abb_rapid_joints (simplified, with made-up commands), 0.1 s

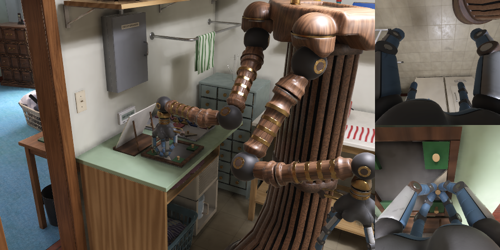R joints -58 53 109 110 -49 -88 -62, 534 -308 38, 0 0 -100, 100 4 0, 14, tips 0 -15 179, 17 0 179, 0 18 179, -16 0 179. L joints 10 38 103 130 -41 -113 -45, 80 623 136, 0 0 -100, 0 -100 0, 195, tips 0 110 179, 110 0 179, 0 -110 179, -110 0 179. Torso joints 564. Base. Camera 823 1430 959, -21 -89 -39, -97 23 1
T_ROB_R: MoveAbsJ [-57.9,52.5,108.9,110.3,-48.8,-88.1,-62.0], v10, fine, tool0;
T_ROB_R: g_MoveTo 14.2;
T_ROB_R: Set_thumb [0.0,-15.4,178.7];
T_ROB_R: Set_index [16.6,0.3,179.2];
T_ROB_R: Set_middle [0.1,18.5,178.7];
T_ROB_R: Set_ring [-16.2,-0.3,179.2];
T_ROB_L: MoveAbsJ [10.0,37.9,103.1,129.5,-40.7,-113.4,-45.2], v10, fine, tool0;
T_ROB_L: g_MoveTo 195.4;
T_ROB_L: Set_thumb [0.0,109.7,178.9];
T_ROB_L: Set_index [109.8,0.0,178.8];
T_ROB_L: Set_middle [0.0,-109.8,178.8];
T_ROB_L: Set_ring [-109.8,0.0,178.8];
Set_torso [564.4];
Set_base [0.0,0.0,0.0];

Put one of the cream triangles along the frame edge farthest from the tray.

T_ROB_R: MoveAbsJ [-57.8,52.5,108.8,110.3,-48.8,-88.2,-62.0], v10, fine, tool0;
T_ROB_R: g_MoveTo 25.7;
T_ROB_R: Set_thumb [0.0,-22.9,178.7];
T_ROB_R: Set_index [23.6,0.3,179.2];
T_ROB_R: Set_middle [0.1,24.9,178.7];
T_ROB_R: Set_ring [-23.7,-0.3,179.2];
